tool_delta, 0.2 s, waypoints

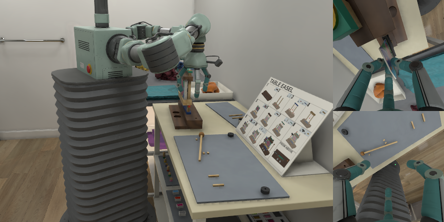R 113 288 1074, 0 100 0, -83 0 -56, 93, tips 0 -54 147, 47 27 147, -47 27 147. L 110 352 1678, 8 100 -3, -98 7 -18, 2, tips 0 14 146, 6 -2 146, -7 -3 147. Base. Camera 571, 1 33 94, 100 -2 0

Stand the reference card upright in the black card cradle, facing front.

R500499500500500500501t500500500i499500500m500500500 L503505506505500497498t500500500i495501497m506502497 B500500499
